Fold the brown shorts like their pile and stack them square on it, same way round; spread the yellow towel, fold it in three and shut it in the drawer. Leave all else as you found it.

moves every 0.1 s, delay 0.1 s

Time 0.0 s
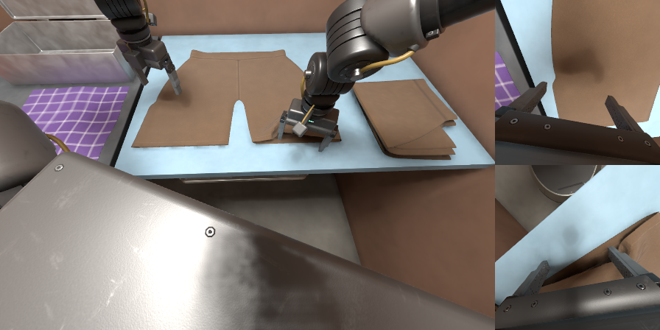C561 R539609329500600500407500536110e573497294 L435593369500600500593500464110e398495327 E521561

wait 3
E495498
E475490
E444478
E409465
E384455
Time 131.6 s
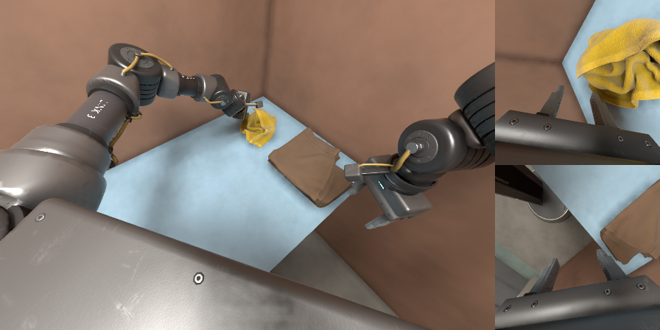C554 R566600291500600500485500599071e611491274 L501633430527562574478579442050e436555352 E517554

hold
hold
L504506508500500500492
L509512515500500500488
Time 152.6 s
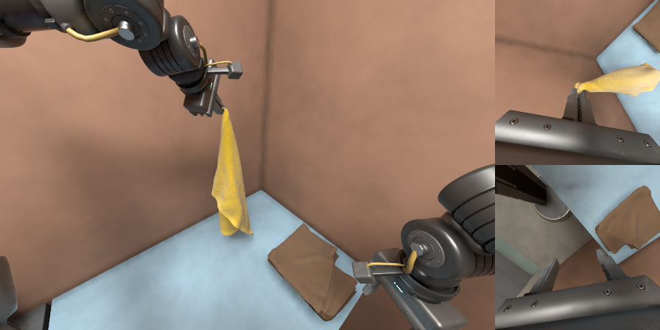C531 R566608287500600500485500599071e611498270 L482533377522564574482577439004e408491312 E517532

hold
hold
hold
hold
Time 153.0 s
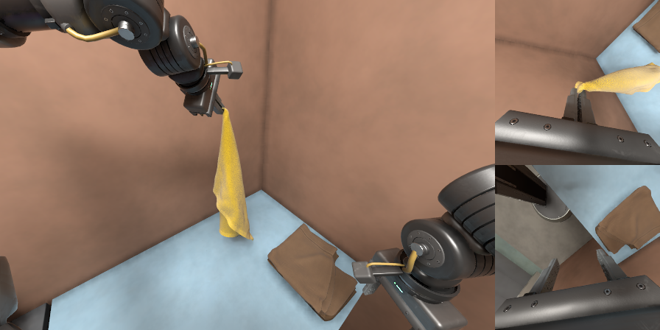C531 R566608287500600500485500599071e611498270 L482533377522564574482577439004e408491312 E517532

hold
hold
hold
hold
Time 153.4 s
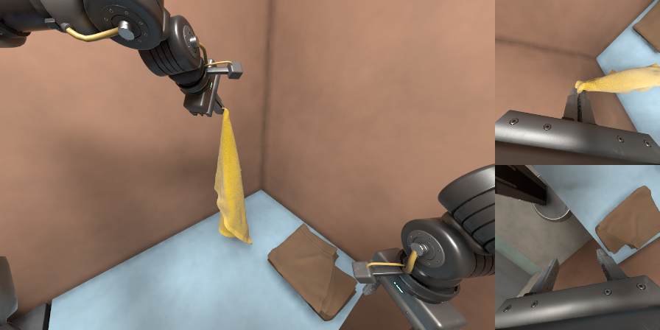C531 R566608287500600500485500599071e611498270 L482533377522564574482577439004e408491312 E517532

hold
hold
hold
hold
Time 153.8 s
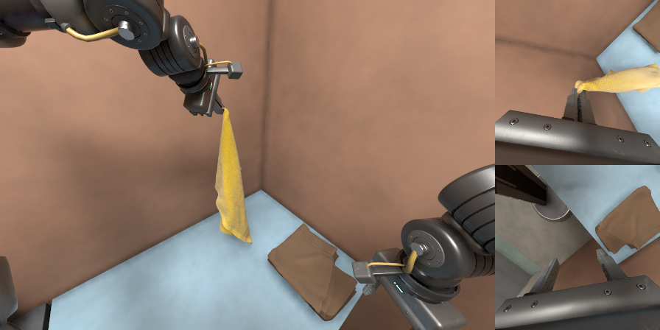C531 R566608287500600500485500599071e611498270 L482533377522564574482577439004e408491312 E517532

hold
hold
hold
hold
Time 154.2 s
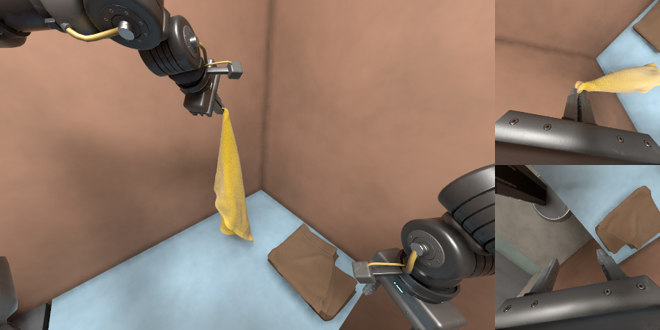C531 R566608287500600500485500599071e611498270 L482533377522564574482577439004e408491312 E517532

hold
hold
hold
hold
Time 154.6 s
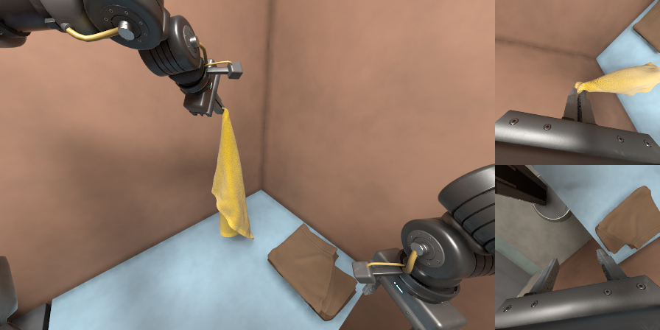C531 R566608287500600500485500599071e611498270 L482533377522564574482577439004e408491312 E517532

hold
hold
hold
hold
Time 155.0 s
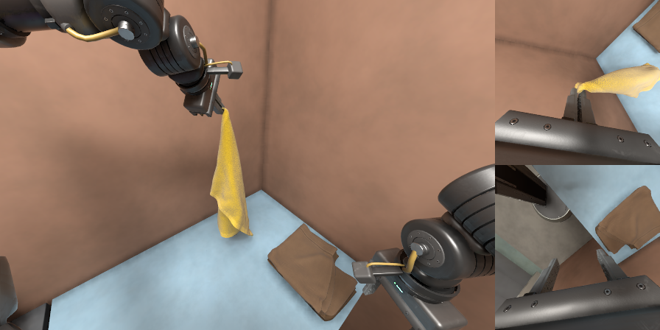C531 R566608287500600500485500599071e611498270 L482533377522564574482577439004e408491312 E517532

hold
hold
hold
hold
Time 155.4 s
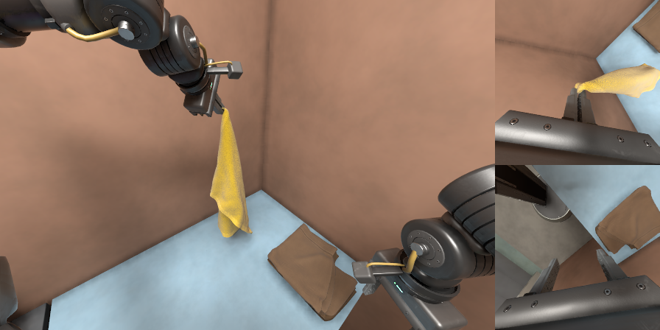C531 R566608287500600500485500599071e611498270 L482533377522564574482577439004e408491312 E517532

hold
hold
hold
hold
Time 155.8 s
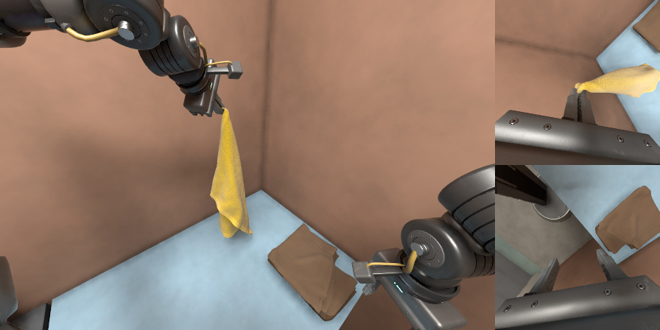C531 R566608287500600500485500599071e611498270 L482533377522564574482577439004e408491312 E517532

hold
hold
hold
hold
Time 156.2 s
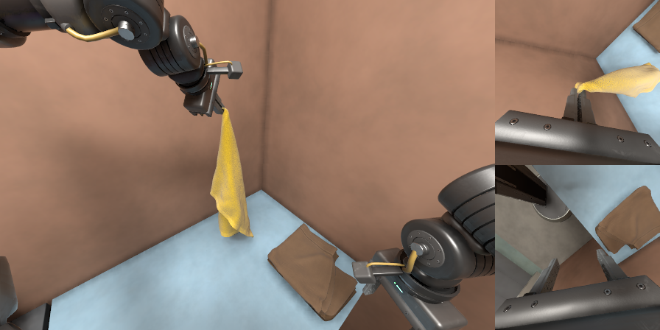C531 R566608287500600500485500599071e611498270 L482533377522564574482577439004e408491312 E517532

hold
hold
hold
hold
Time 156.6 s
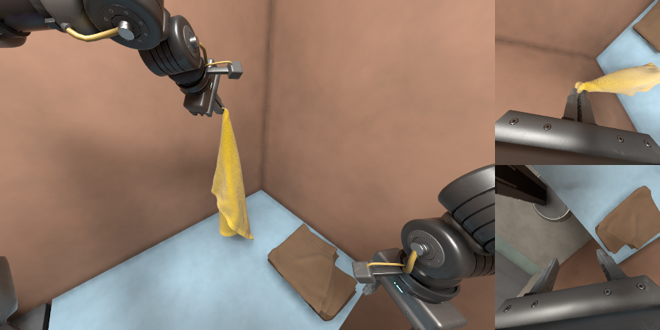C531 R566608287500600500485500599071e611498270 L482533377522564574482577439004e408491312 E517532

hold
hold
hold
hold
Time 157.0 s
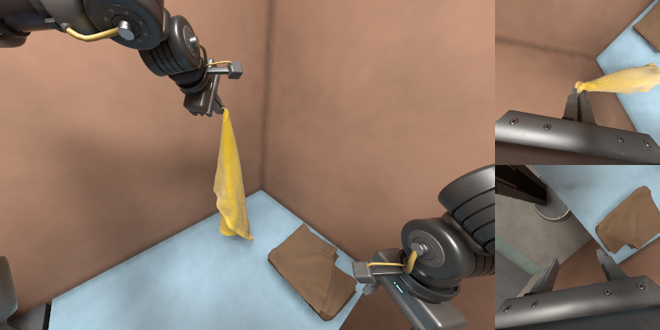C531 R566608287500600500485500599071e611498270 L482533377522564574482577439004e408491312 E517532

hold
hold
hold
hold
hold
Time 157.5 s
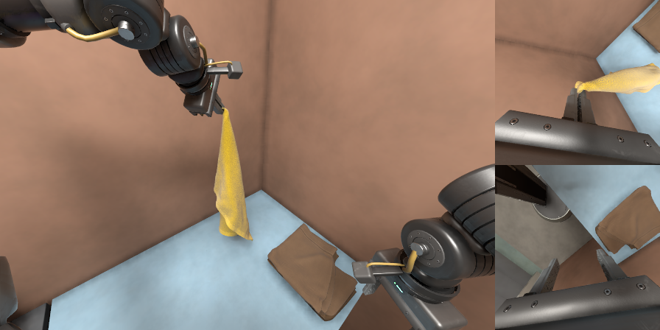C531 R566608287500600500485500599071e611498270 L482533377522564574482577439004e408491312 E517532

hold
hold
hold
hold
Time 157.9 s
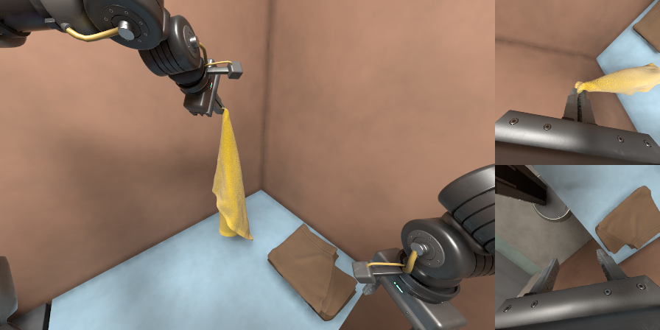C531 R566608287500600500485500599071e611498270 L482533377522564574482577439004e408491312 E517532

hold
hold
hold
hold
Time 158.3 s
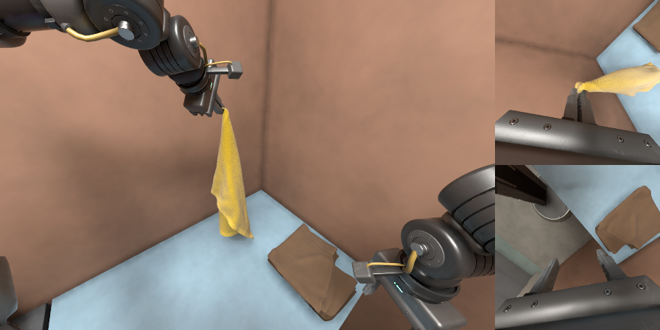C531 R566608287500600500485500599071e611498270 L482533377522564574482577439004e408491312 E517532

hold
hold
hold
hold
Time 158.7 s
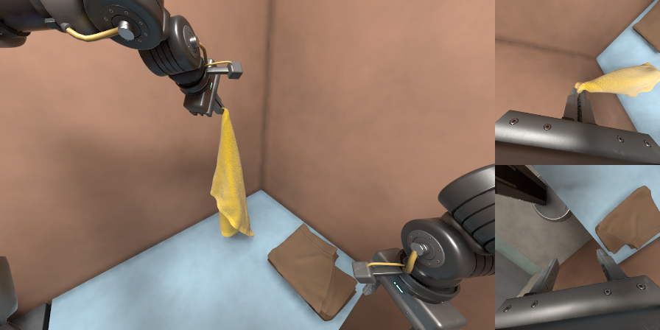C531 R566608287500600500485500599071e611498270 L482533377522564574482577439004e408491312 E517532

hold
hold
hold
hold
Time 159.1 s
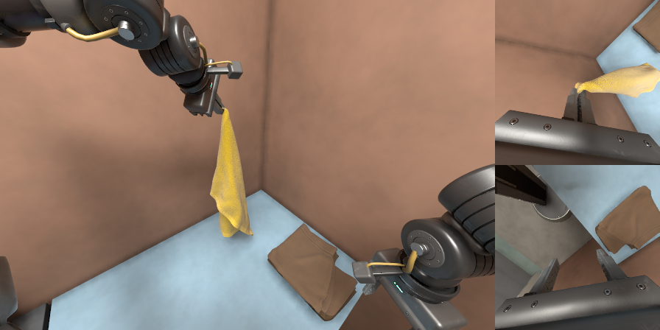C531 R566608287500600500485500599071e611498270 L482533377522564574482577439004e408491312 E517532

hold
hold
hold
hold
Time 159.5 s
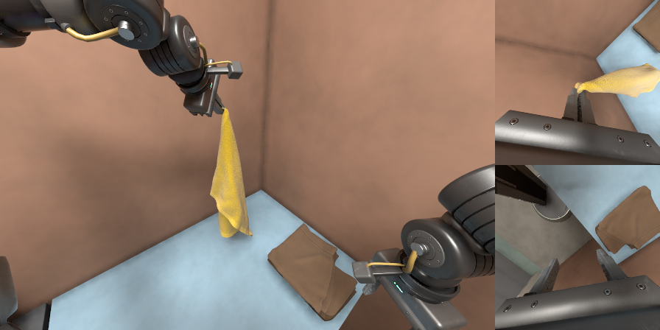C531 R566608287500600500485500599071e611498270 L482533377522564574482577439004e408491312 E517532

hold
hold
B500500501
B500500507
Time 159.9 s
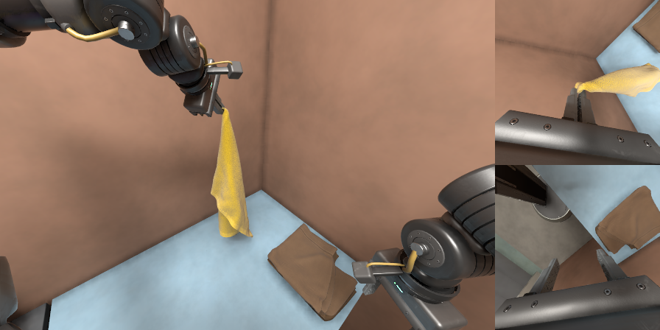C531 R566608287500600500485500599071e611498270 L482533377522564574482577439004e408491312 E517532

B500500517
B500500528
L497500500 B500500538
L496500500 B500500547
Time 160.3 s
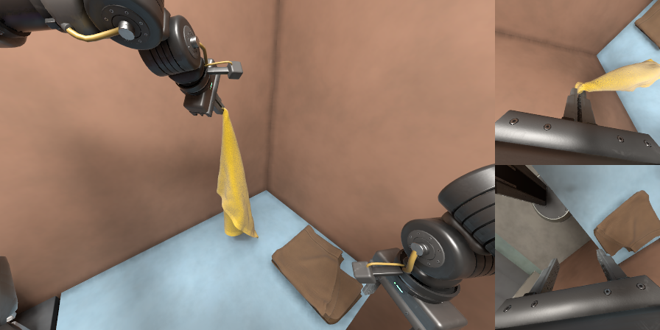C531 R565608287500600500485500599071e610498270 L482533377522564574482577439004e408491312 E517532

R498500501 B500500556
B500500562
L499499499 B500500569
B500500574
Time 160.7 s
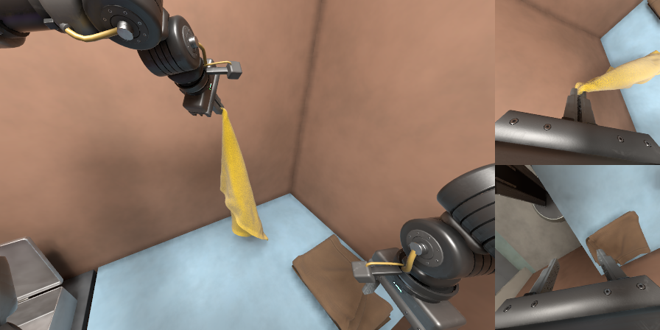C531 R565608287500600500485500599071e610498270 L482534377522564574482577439004e408491311 E517532

B500500579
L498500499 B500500581
B500500582
R499499500 B500500583
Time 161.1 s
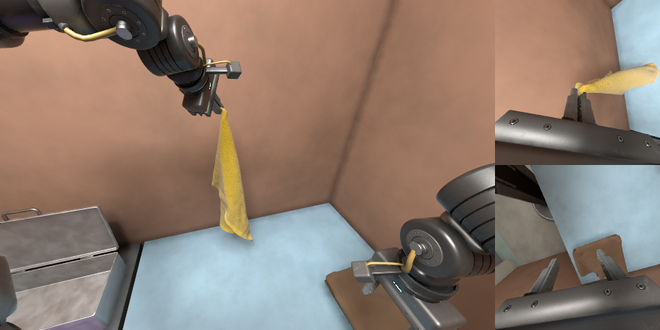C531 R565608287500600500485500599071e610498270 L481533377522564574482577439004e408491311 E517532

B500500581
B500500580
B500500576
B500500571
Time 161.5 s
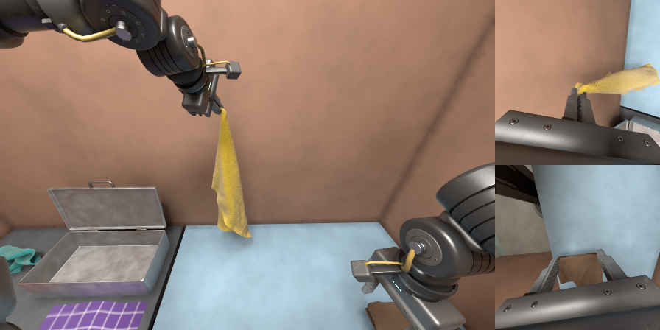C531 R565608287500600500485500599071e610498270 L481534377522564574482577439004e408491311 E517532

R500500499 B500500563
B500500557
L502499499 B500500549
B500500540
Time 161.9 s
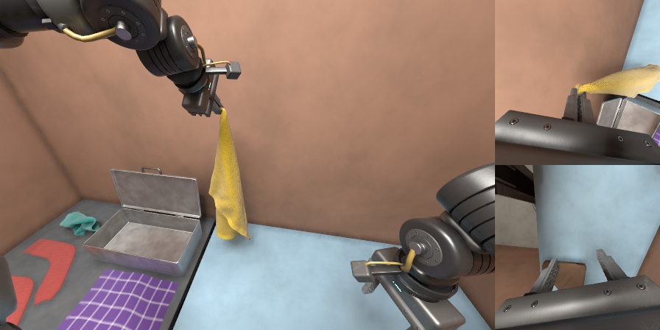C531 R565608287500600500485500599071e611498270 L481534377522564574482577439004e408491311 E517532

R502500499 L503499500 B500500531
B500500520
L502500500 B500500509
R501500499 L503500499 B494500502
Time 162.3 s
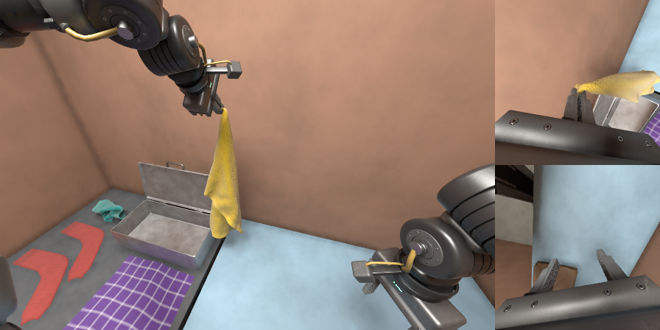C531 R566608287500600500485500599071e611498270 L482533377522564574482577439004e408491312 E517532

B481500500
B465500500
L497496491500500500500 B453500500
L495494488 B447500500
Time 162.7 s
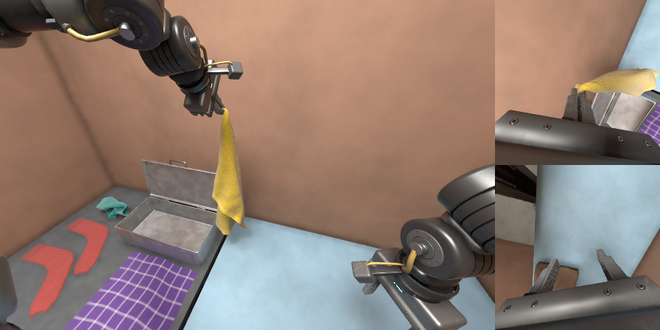C532 R565609286500600499485501599071e609498267 L482535377522564573482576438004e407491309 E517532

R497497491 B451500500
B462500500
B478500500
hold
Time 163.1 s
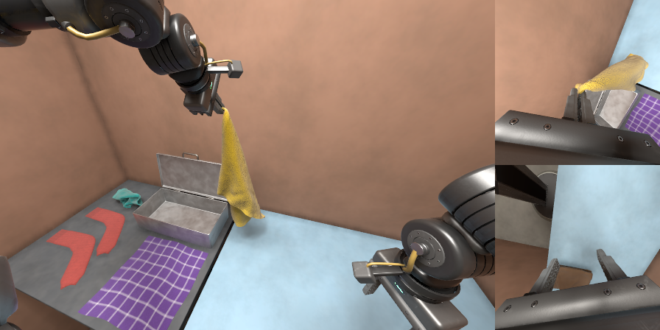C531 R566607288500600501485499599071e612499274 L482532378522563574482577439004e410491316 E517532

hold
hold
hold
hold
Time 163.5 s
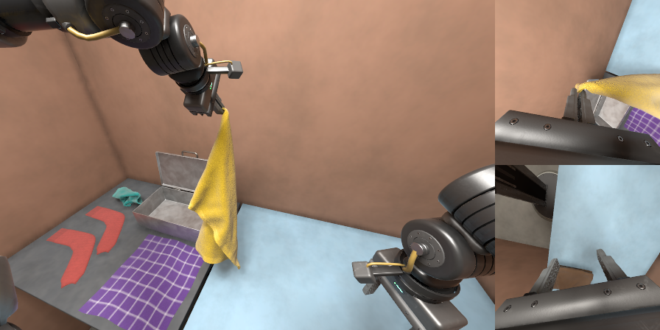C531 R565608286500600499485500599071e610498268 L482534377522565573481576438004e408491309 E517532

hold
hold
hold
hold
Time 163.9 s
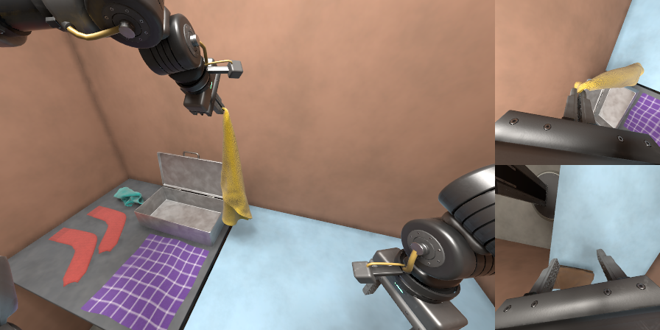C531 R566608287500600500485500599071e611498271 L482533377522564574482577439004e409491313 E517532

hold
hold
E493502
E475506
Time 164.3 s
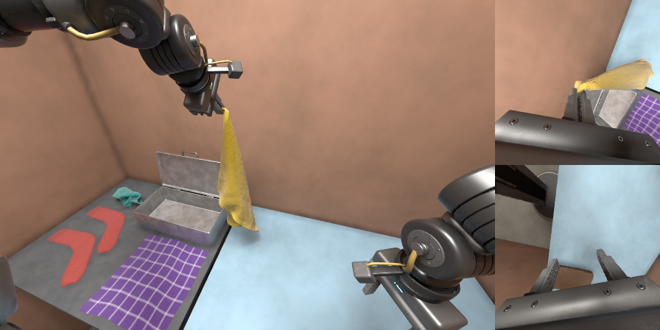C531 R566608287500600500485500599071e610498269 L482534377522564573482577438004e408491311 E517532

E456511
E452512
E465509
hold
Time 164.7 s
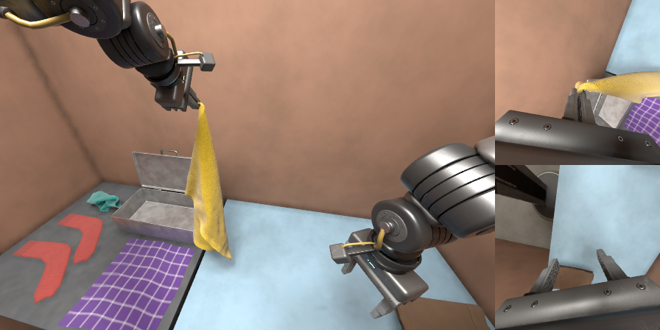C533 R557607296500600500472500596071e604498285 L462533374512564576490577437004e398490299 E509534

hold
hold
hold
hold
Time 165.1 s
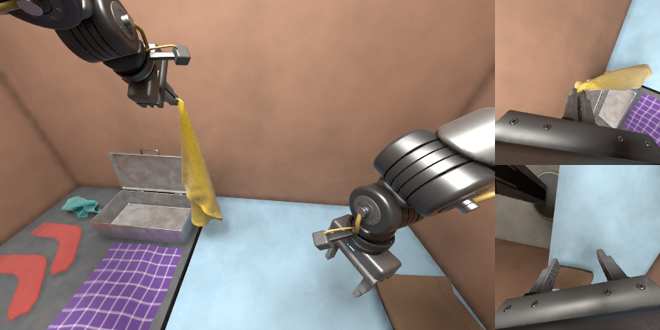C534 R553607299500600500466500594071e600497292 L453532371507564576494577436004e394490292 E506534

hold
hold
hold
hold
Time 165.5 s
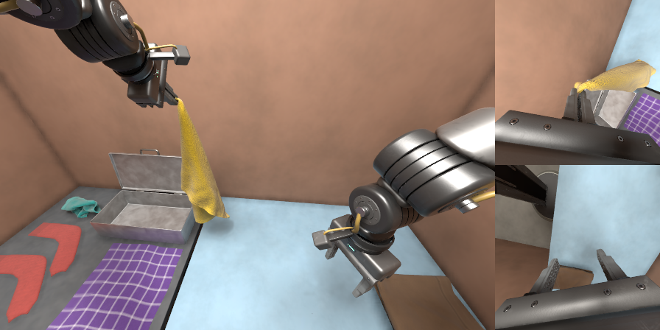C534 R553607299500600500466500594071e600497291 L453532371507564576494577436004e394490292 E506534

hold
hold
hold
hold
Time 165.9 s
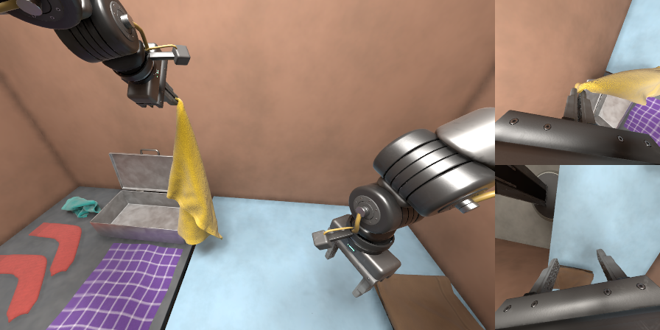C534 R553607299500600500466500594071e600497292 L453532371507564576494577436004e394490292 E506534

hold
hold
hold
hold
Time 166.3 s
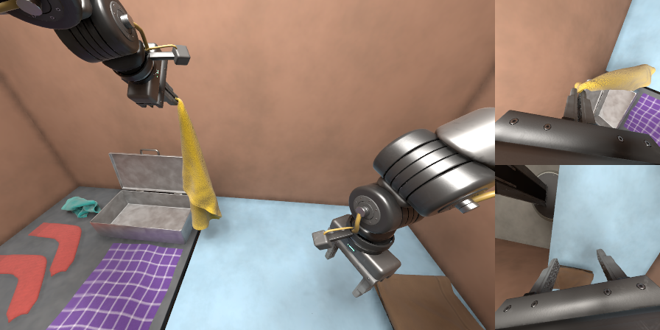C534 R553607299500600500466500594071e600497291 L453532371507564576494577436004e394490292 E506534

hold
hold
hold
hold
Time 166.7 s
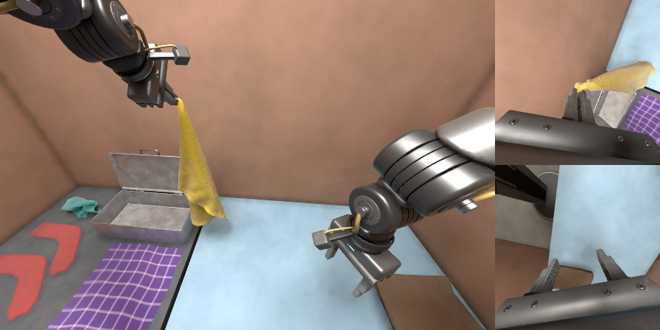C534 R553607299500600500466500594071e600497291 L453532371507564576494577436004e394490292 E506534

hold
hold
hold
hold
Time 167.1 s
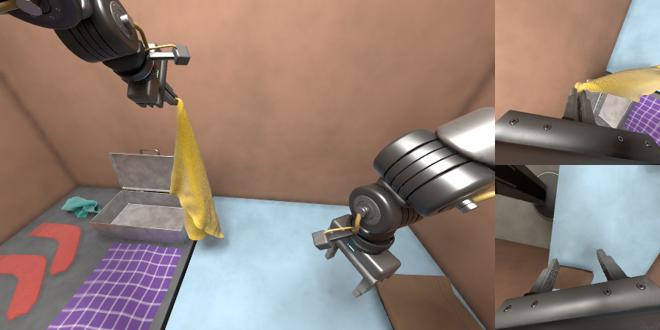C534 R553607299500600500466500594071e600497291 L453532371507564576494577436004e394490292 E506534

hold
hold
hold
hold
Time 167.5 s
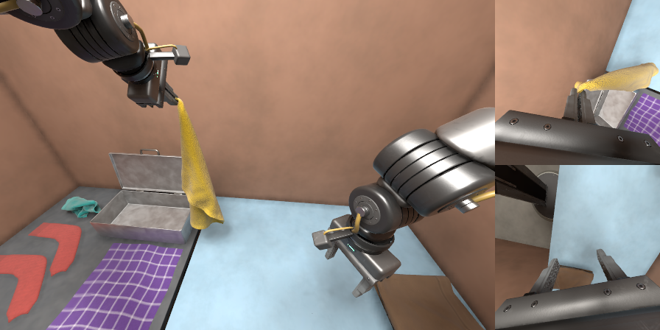C534 R553607299500600500466500594071e600497291 L453532371507564576494577436004e394490292 E506534

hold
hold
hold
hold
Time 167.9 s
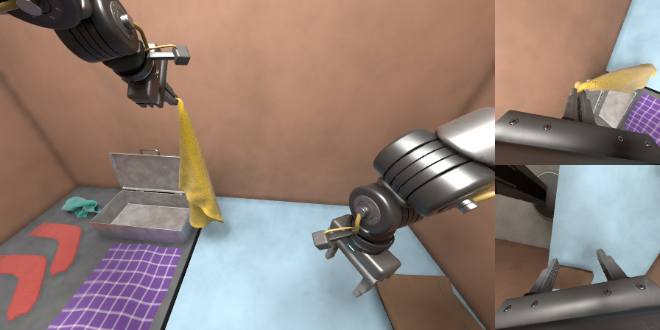C534 R553607299500600500466500594071e600497291 L453532371507564576494577436004e394490292 E506534

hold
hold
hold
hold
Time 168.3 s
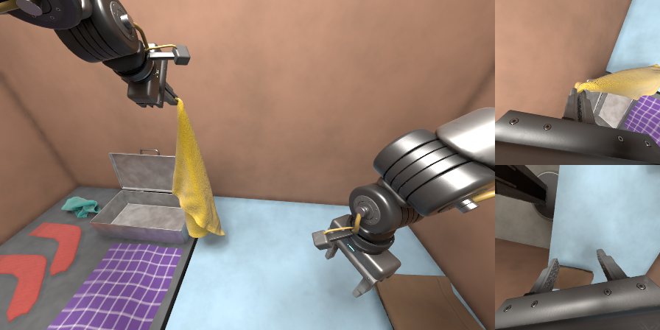C534 R553607299500600500466500594071e600497291 L453532371507564576494577436004e394490292 E506534

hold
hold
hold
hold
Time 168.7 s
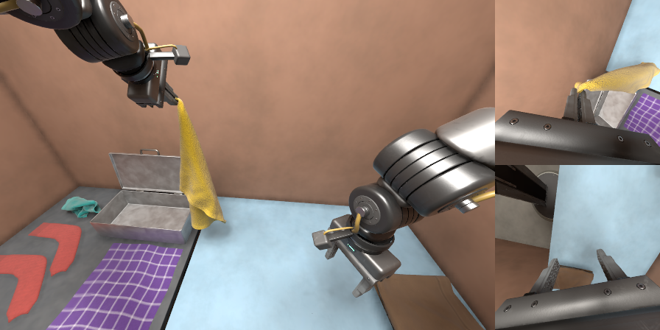C534 R553607299500600500466500594071e600497291 L453532371507564576494577436004e394490292 E506534

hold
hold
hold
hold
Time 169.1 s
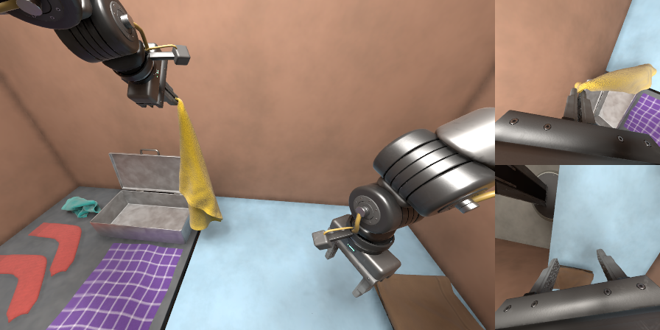C534 R553607299500600500466500594071e600497291 L453532371507564576494577436004e394490292 E506534

R500503503500501504479 L502500499499503500500
R499505507499502507500 L503500498498507500500
R500507510499503509500 L505500498497509500500
R500507511499503510500 L506501498497509501500
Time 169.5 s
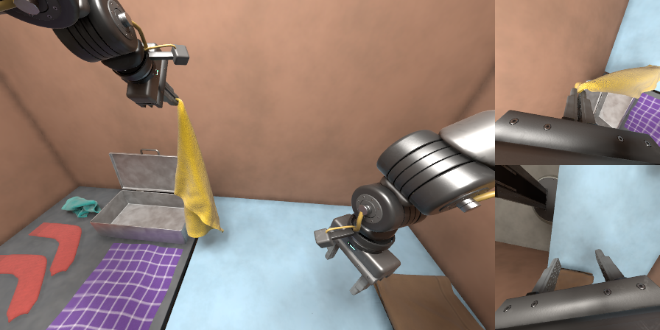C534 R553608300495600500467499594059e605500292 L454532371510565575491576435004e393491292 E506534

R499507510499503510500e531524499 L505501498497509501500
R499506509499503510500e532529499 L506501497496510501500
R499506509499502510500 L506501497496510501500
R499506509499502510500 L506502497496511501500
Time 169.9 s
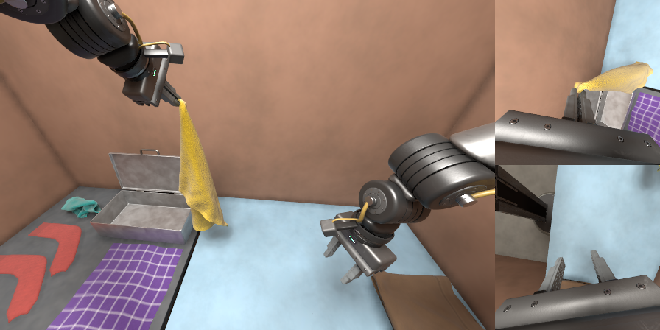C534 R552611305482598498471496596050e616509291 L456533370519569570482572434004e390493292 E506534

R499506510499503509500 L506501497496512501500
R499506509498503509500 L506501497495512501500
R499505510498503509500 L506501497495512502500
R499505509499502510500 L508502496495513503500
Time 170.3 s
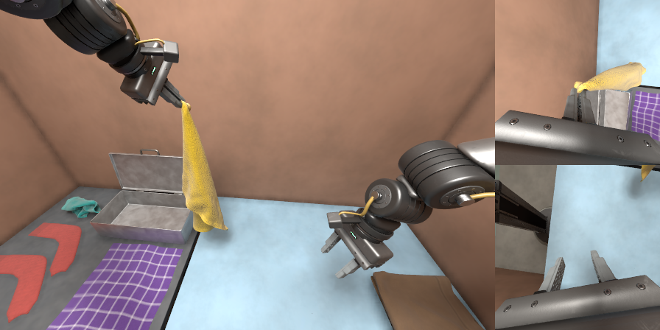C534 R552613309469595497475494597050e625518289 L458534369528573562470568433004e388495294 E506534

R500506510499503510500e520525493 L509502496495514503500
R500506510499503510500e520529493 L509502496495514503500
R500505509499503509500e518526493 L508502496496515503500
R499505509499503509500e513521494 L508501496496515503500
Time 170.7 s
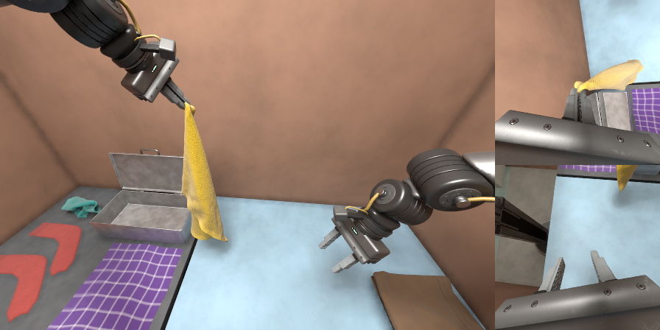C534 R552615313456590497480493598050e633528287 L461534367536579550454562436004e389496295 E506534

R499505509499502509500 L508501496495515504500
R499506510499502510500 L508502496495515505500
R499505510499503510500 L509502496496516505500
R500505510499503510500 L510502496496517505500
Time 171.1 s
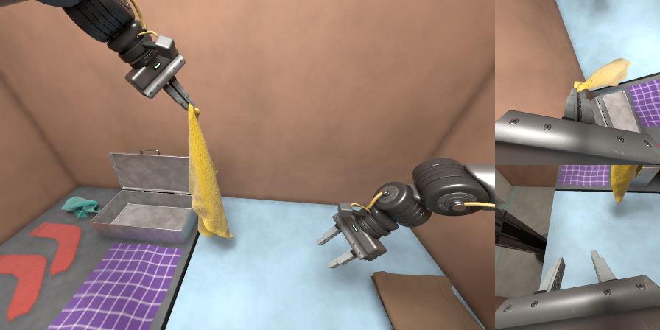C534 R552618317444583497484492598050e638536284 L465535366540584537438555444004e394495298 E506534

R500505510499503509500 L510502496496517505500
R500505510499503510500 L509502496496516506500e523490503
R499505510499503510500 L509502496497516506500e525489502
R500505509499503510500 L510502495498517506500
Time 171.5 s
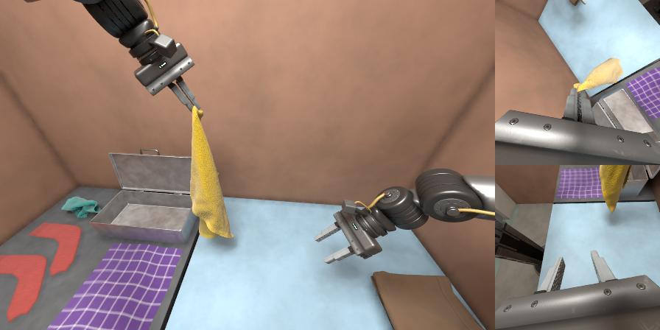C534 R551620321434575499489492599050e641543282 L468536364541588522422547458004e401492300 E506534

R500505509499503509500 L510502495498517506500
R500504509499502509500 L510502495498517507500
R500504510499502510500 L509502495498517507500
R500505511499503510500 L509502495498518507500
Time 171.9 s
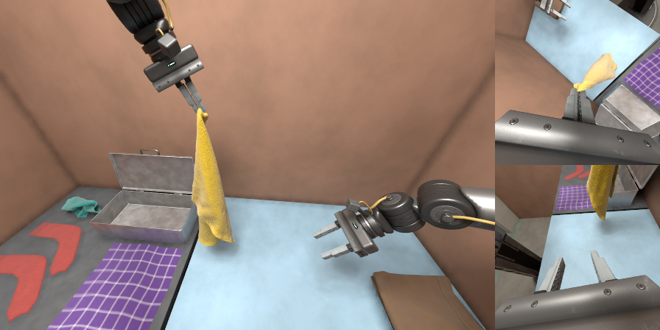C534 R551622325424565500494493600050e643550281 L472537363537592510411538477003e413488301 E506534

R500505510499503509500 L510502496499517507500
R500504509499503509500 L510502496500517507500
R500505510499503510500 L509503495500517506500
R500505510499503510500 L509502495500517504500
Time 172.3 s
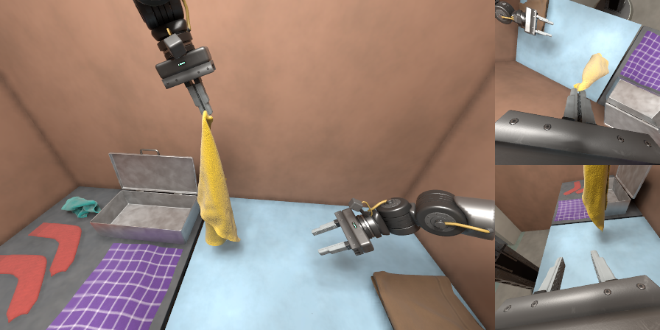C534 R551624329416554502498494600050e644556280 L476538361529596500404529499003e427484300 E506534

R500504510498503510500 L509502496500517502500
R500504510498503509500 L508502496500516501500
R500505510499503509500 L508502496500516500500
R500504510499503509500 L508502496500516500500
